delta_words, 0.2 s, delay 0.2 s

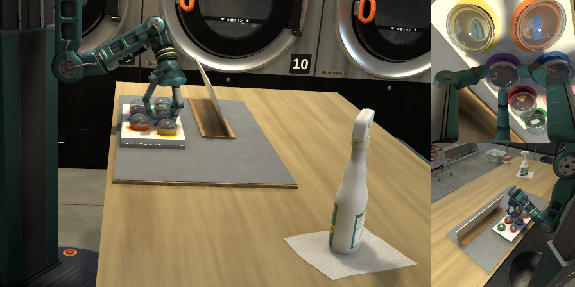R -101 492 1738, 0 100 0, -60 0 80, 47, tips 0 -33 152, 28 16 151, -26 15 151. Base. Camera 560, 2 31 95, 100 -8 0

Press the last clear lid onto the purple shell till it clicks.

R right 1 down 12 away 1 tipaway 0 close 15t500522491i473482486m527485486
